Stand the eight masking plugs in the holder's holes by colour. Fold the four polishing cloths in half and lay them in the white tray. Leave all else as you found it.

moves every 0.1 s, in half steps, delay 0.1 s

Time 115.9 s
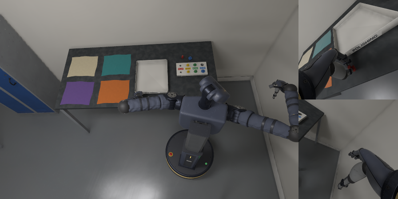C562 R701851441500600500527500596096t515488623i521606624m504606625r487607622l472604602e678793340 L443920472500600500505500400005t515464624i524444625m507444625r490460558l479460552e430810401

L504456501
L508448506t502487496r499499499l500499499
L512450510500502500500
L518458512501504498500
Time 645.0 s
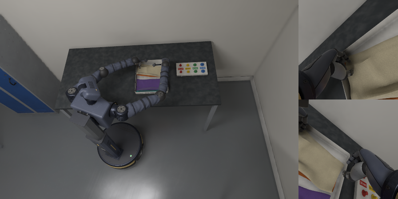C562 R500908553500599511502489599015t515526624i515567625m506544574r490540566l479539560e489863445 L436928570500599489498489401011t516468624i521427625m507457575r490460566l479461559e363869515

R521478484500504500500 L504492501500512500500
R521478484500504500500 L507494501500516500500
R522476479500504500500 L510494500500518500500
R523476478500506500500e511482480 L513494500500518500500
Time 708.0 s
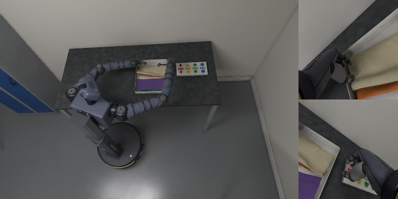C562 R513896542501599511511489599015t515526624i515567625m506544574r490540566l479539560e494858435 L436923567500600500493500400022t514486625i521441626m507457575r490460566l479461559e356865521

L500508513494500501500
L501508514494500501500
L501508514494500501500
L500508510493500499500
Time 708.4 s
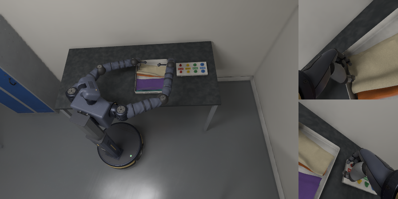C562 R513896542501599511511489599015t515526624i515567625m506544574r490540566l479539560e494858435 L436925570499600496493496400022t514487625i521441626m507457575r490460566l479461559e358866519

L499508504
L499508502
L500508500
L500508500
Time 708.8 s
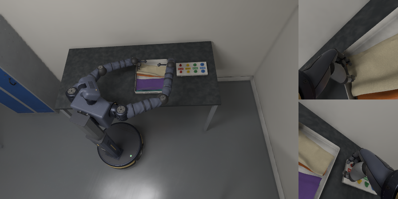C562 R513896542501599511511489599015t515526624i515567625m506544574r490540566l479539560e494858435 L436927570500600494493494400022t514487625i521441626m507457575r490460566l479461559e359867518

L500508500
L499506502
L499504502
L500504500
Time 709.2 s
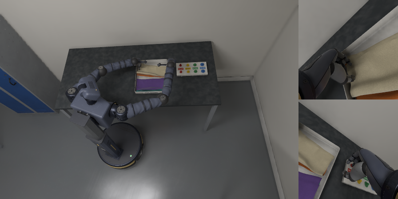C562 R513896542501599511511489599015t515526624i515567625m506544574r490540566l479539560e494858435 L436928571500600494493494400022t514487625i521441626m507457575r490460566l479461559e359868518

hold
L498504499
hold
hold
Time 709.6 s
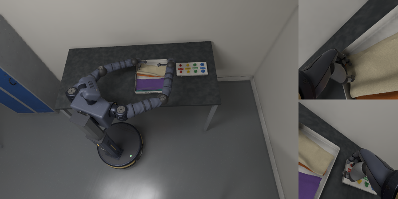C562 R513896542501599511511489599015t515526624i515567625m506544574r490540566l479539560e494858435 L436929570500600494493494400022t514487625i521442625m507457575r490460566l479461559e359868518

L500502500
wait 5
Lt501492500
Lt501489501
Lt500489501
Lt501489501
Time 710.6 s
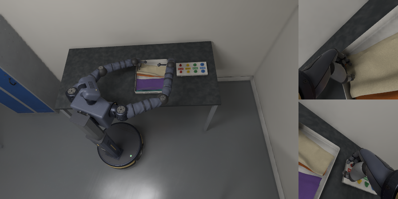C562 R513896542501599511511489599015t515526624i515567625m506544574r490540566l479539560e494858435 L436929571500600494493494400013t515478626i521442625m507457575r490460566l479461559e360868518

Lt501487499
Lt502487499
hold
hold
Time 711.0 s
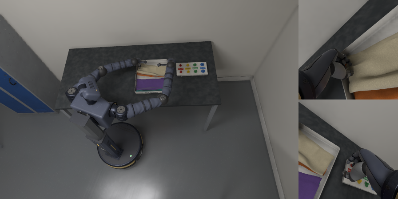C562 R513896542501599511511489599015t515526624i515567625m506544574r490540566l479539560e494858435 L436929570500600494493494400002t516466625i521442625m507457575r490460566l479461559e360868518

hold
hold
L498504499503500500500
L500504497508500499500
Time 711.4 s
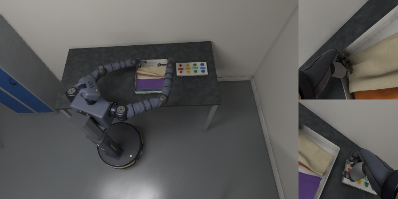C562 R513896542501599511511489599015t515526624i515567625m506544574r490540566l479539560e494858435 L436929570500600496493496400000t516464625i521442626m507457575r490460566l479461559e359868518

L500504497510500500500
L498504499508500499500
L500504500506500499500
L499504502
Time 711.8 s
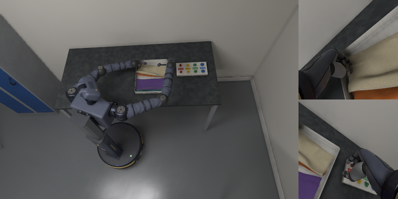C562 R512896541501599511511489599015t515526624i515567625m506544574r490540566l479539560e494858435 L436929570500600501493501400000t516464625i521441626m507457575r490460566l479461559e358869519

hold
hold
Li499496500
hold
Li499496500
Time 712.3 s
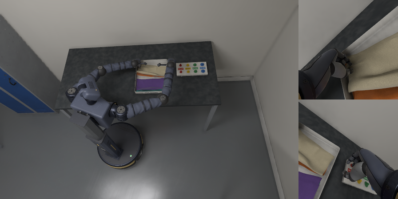C562 R513896541501599511511489599015t515526624i515567625m506544574r490540566l479539560e494858435 L436929570500600501493501400001t516463625i521439625m507457575r490460566l479461559e358869519

Li500496500
Li500496500
Li500496500
Li500495500
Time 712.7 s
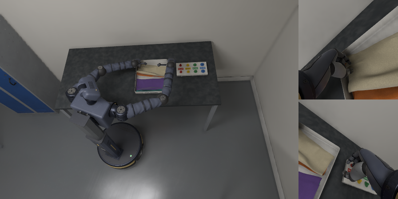C562 R513896541501599511511489599015t515526624i515567625m506544574r490540566l479539560e494858435 L436929570500600501493501400003t516463625i521434625m507457575r490460566l479461559e358869519

Li500495500
Li500494500
Li500495500
hold
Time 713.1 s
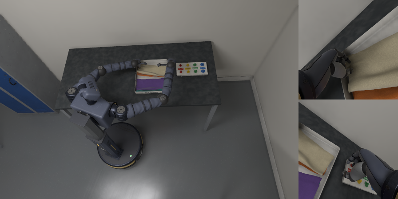C562 R513896541501599511511489599015t515526624i515567625m506544574r490540566l479539560e494858435 L436929570500600501493501400006t516463625i521428625m507457575r490460566l479461559e358869519

hold
Li500493500
hold
hold
hold
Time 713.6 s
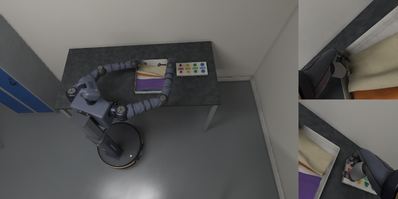C562 R513896541501599511511489599015t515526624i515567625m506544574r490540566l479539560e494858435 L436929570500600501493501400009t516463625i521421625m507457575r490460566l479461559e358869519

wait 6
L499502502
L499500502
L500496503
L500492503
L500488500
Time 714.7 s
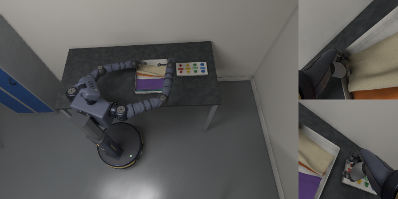C562 R513896542501599511511489599015t515526624i515567625m506544574r490540566l479539560e494858435 L436928570500600501493501400009t517463625i521420625m507457575r490460566l479461559e357868519

L498482499
L498476499
L500472500e501478506
L500468500
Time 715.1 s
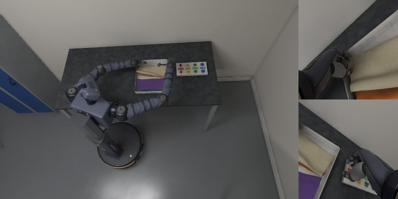C562 R513896542501599511511489599015t515526624i515567625m506544574r490540566l479539560e494858435 L436923570500600501493501400009t517463625i521420625m507457575r490460566l479461559e357865520

L498468499
L498470496500502500500
L495470488500504500500
L492468478497504500500
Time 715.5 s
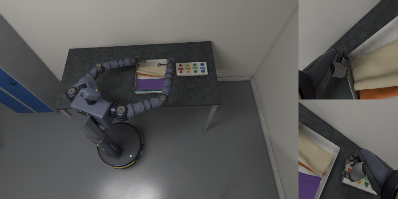C562 R513896542501599511511489599015t515526624i515567625m506544574r490540566l479539560e494858435 L435916569500600502491502400009t517463625i521420625m507457575r490460566l479461559e355862522

L490468471497504500500
L488468467497506500500
L490476471
L494482479
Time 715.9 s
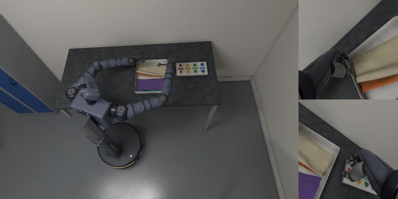C562 R513896542501599511511489599015t515526624i515567625m506544574r490540566l479539560e494858435 L433910563500600500488500401009t517463625i521420625m507457575r490460566l479461559e350859525

L496492489
hold
hold
L500500500500502500500
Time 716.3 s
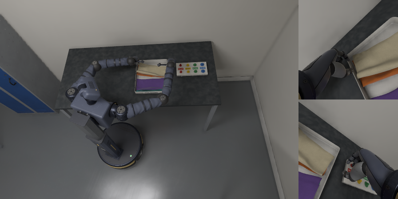C562 R513896542501599511511489599015t515526624i515567625m506544574r490540566l479539560e494858435 L433909561500600500488500401009t517463625i521420625m507457575r490460566l479461559e349858525

hold
hold
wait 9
R499492494t500495500i500505500 L495488496t499513500i495506500
R502484488t500487500i500513500 L490478490t498525499i495498500
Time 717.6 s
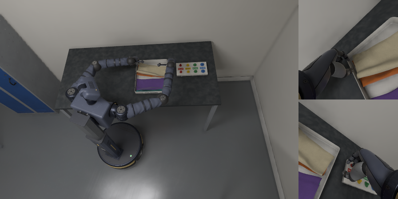C562 R513896541501599510511489599016t515525624i515568625m506544574r490540566l479539560e494858435 L433908561500600500487500401011t516465625i519421625m507457575r490460566l479461559e348858526

R504478480t500479500i499521500 L484468484t499532499i496489500
R506476474t500475500i499525500 L478464479t499531499i498479500
R509480471t500477500i500525499 L475464477t500525499i499479499e474474512
R508484468t501484499i501517498 L471470476t500517499i500486499
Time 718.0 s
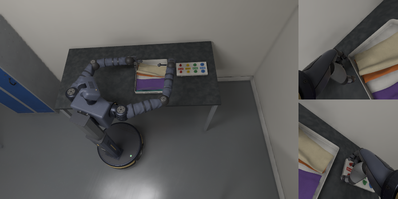C562 R514892537501599511511489599052t515502625i514593626m506544574r490540566l479539560e496856430 L429902557500600500487500401052t515498625i515406626m507457575r490460566l479461559e343854528

R511488465t501490498 L466474472t500510498i500492498
R512488463 L463474469t500504499
R515490460t500497499 L458476466
R514490457 L455476463
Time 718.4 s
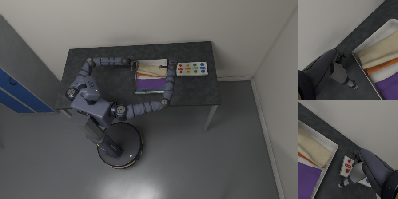C562 R516889529501599511511489599071t516489623i515606624m506544574r490540566l479539560e497856423 L421896551500600500487500401069t515512623i515398625m507457575r490460566l479461559e336851531

R514492455e507488460 L451478462
R517492452e506488455 L448480460
R519492448e504496454 L445484457
R519494446 L440486456
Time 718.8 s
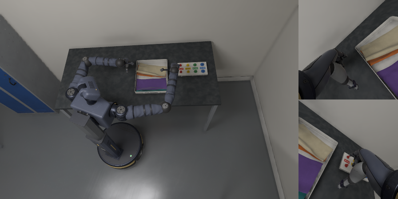C562 R520887519501599511511489599072t516488623i516606624m506544574r490540566l479539560e499854413 L411891542501600500487500401069t515512623i515398625m507457575r490460566l479461559e326849533

R520496444 L436488452e451486506
R520496444 L436490452e455464502
R517498452 L447494461e463454498
R511500465 L462498471e471462497
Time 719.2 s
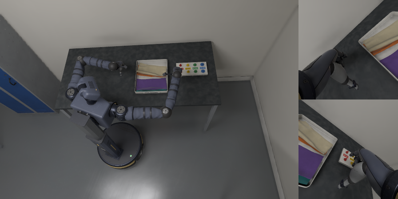C562 R525886506501599511511489599072t516488623i516606624m506544574r490540566l479539560e499854403 L396889531501600501487501401069t515512623i515398625m507457575r490460566l479461559e316843533

R506500484 L480500486e487478497
R503500497 L494502498e493490499
hold
L500500500
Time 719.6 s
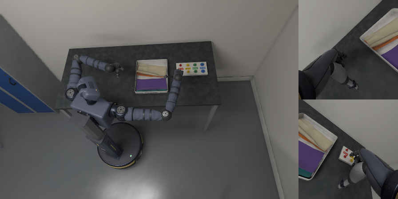C562 R526886504501599511511489599072t516488623i516606624m506544574r490540566l479539560e499854401 L393889530500600500487500401069t515512623i515398625m507457575r490460566l479461559e314840533

hold
hold
hold
hold
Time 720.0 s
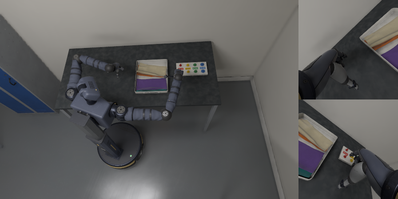C562 R526886504501599511511489599072t516488623i516606624m506544574r490540566l479539560e499854401 L393889529500600500487500401069t515512623i515398625m507457575r490460566l479461559e314840533

hold
hold
hold
hold
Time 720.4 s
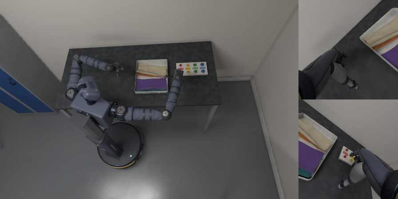C562 R526886504501599511511489599072t516488623i516606624m506544574r490540566l479539560e499854401 L393889530500600500487500401069t515512623i515398625m507457575r490460566l479461559e314840533

hold
hold
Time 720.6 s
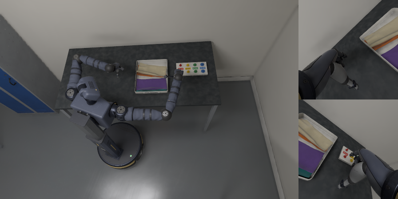C562 R526886504501599511511489599072t516488623i516606624m506544574r490540566l479539560e499854401 L393889530500600500487500401069t515512623i515398625m507457575r490460566l479461559e314840533

hold
hold
hold
hold
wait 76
done
